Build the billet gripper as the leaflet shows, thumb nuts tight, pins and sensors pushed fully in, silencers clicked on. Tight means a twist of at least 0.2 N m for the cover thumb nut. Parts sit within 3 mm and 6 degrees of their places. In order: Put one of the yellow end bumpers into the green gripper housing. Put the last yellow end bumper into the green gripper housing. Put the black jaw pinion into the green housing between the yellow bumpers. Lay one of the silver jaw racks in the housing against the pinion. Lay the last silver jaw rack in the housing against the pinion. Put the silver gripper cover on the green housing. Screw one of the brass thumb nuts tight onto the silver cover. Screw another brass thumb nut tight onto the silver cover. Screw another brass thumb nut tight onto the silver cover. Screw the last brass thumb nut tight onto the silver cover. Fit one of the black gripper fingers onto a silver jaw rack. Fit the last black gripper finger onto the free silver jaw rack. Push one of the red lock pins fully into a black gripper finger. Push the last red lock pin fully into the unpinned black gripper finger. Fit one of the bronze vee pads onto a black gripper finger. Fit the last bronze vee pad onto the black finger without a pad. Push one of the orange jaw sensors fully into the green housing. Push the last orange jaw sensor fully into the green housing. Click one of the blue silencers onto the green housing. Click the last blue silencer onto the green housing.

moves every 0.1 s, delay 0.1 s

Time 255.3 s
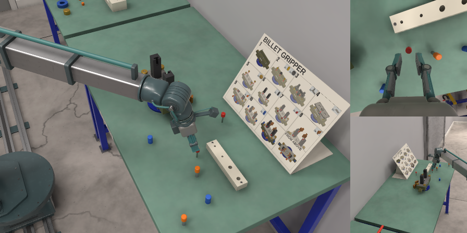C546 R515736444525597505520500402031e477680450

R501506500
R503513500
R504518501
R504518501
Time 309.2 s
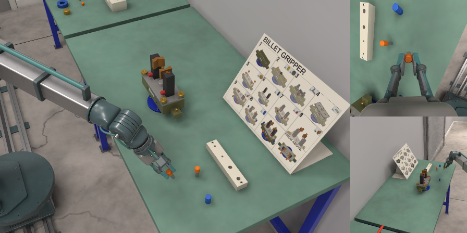C546 R492737420553585495431539439016e444686433

R475501569523510476500
R476501568527512477500
R475501568532514478500
R475501568536515480500
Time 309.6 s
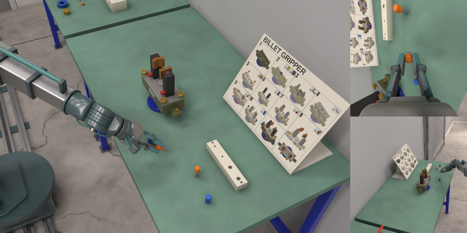C546 R485737442573568506439569460016e422695451

R475501568540515483500
R475501568544514485500
R475502567546512488500
R476503564545510490500
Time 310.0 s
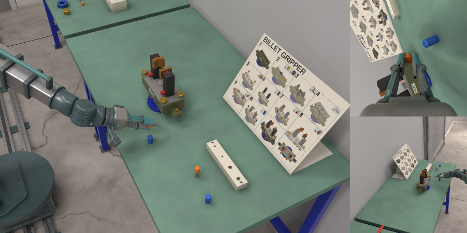C546 R475738470590540518457589517016e404707468

R480506556539507493500
R486509545531505495500
R494511531520502497500
R501511520512501498500
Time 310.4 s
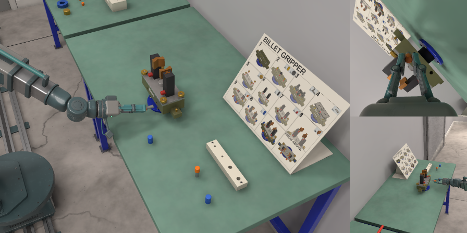C546 R468740489595521524469575559016e393717483

R505508511
R506504506
hold
hold
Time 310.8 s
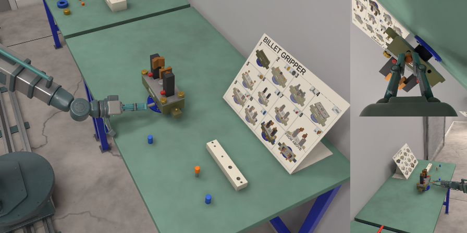C546 R470743494595518525470571564016e394722487

R500500500
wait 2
R501500500
R503500501500500501500
R505501502
R506501502499500501500
